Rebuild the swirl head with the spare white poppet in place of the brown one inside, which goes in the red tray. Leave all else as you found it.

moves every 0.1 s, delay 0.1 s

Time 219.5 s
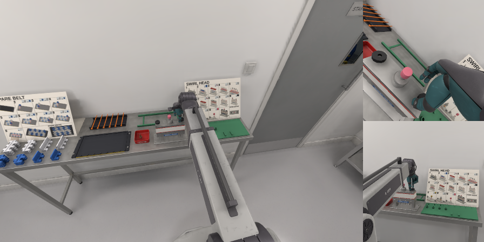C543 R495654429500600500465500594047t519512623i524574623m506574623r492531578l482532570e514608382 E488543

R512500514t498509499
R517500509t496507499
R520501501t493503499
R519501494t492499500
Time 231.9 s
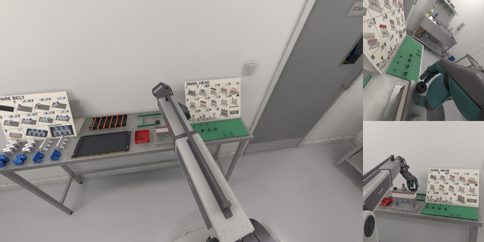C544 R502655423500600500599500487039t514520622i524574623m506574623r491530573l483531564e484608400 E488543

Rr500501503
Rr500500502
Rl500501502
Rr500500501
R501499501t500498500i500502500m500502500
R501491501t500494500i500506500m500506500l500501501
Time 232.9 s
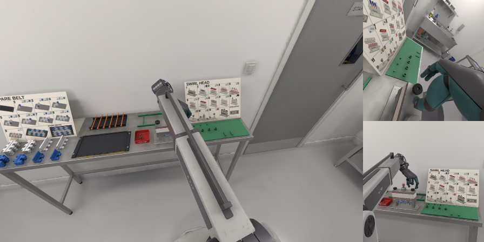C544 R502646422500600500600500491057t515512622i524584623m506584623r491531578l482532570e484599398 E488543

R505474494500471500500t500495500i500504500m500504500
R505482492500466500500t500491500i500509500m500509500
R505487492500465500500t500490500i500510499m500510500
R505489492500465500500t500492500i500507499
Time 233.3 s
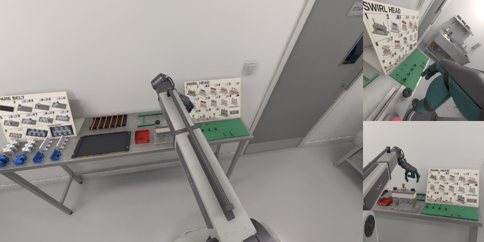C543 R504636420500600500595500531069t515506622i524590623m506589623r491531579l482532570e490592383 E488543

R506490492500465500500m500504500
R506490492501465500500
R506490492501465500500
R505490492500465500500
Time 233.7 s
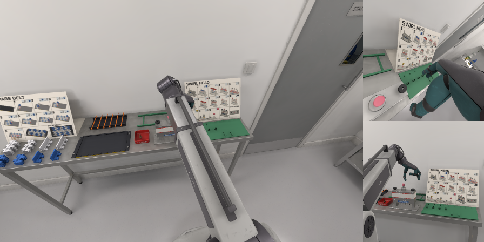C543 R506632416500600500568500574080t515500622i524594622m506595623r491531579l482532570e500589370 E488543

R505490493500466501500
R505491493500468501500
R505492494500473501500
R503496497500484501500
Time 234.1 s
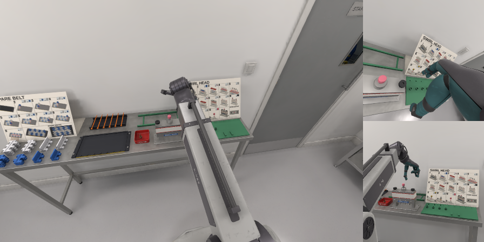C543 R508628413500600500526500597080t515500622i524594622m506595623r491531579l482532570e512586362 E488543

R502499500501494500500
R501500501500499500500
hold
hold
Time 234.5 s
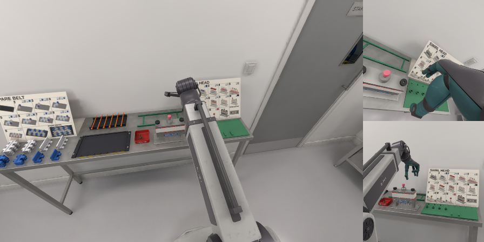C543 R508627412500600500516500599080t515500622i524594622m506595623r491531579l482532570e514586362 E488543

hold
hold
hold
hold
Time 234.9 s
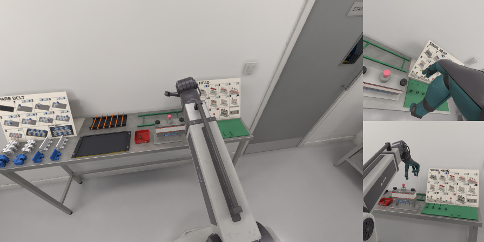C543 R508627412500600500517500599080t515500622i524594622m506595623r491531579l482532570e514586362 E488543

hold
hold
hold
hold
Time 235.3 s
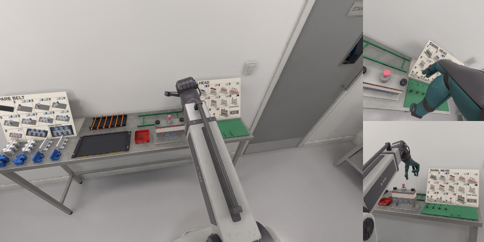C543 R508627412500600500517500599080t515500622i524594622m506595623r491531579l482532570e514586362 E488543

done
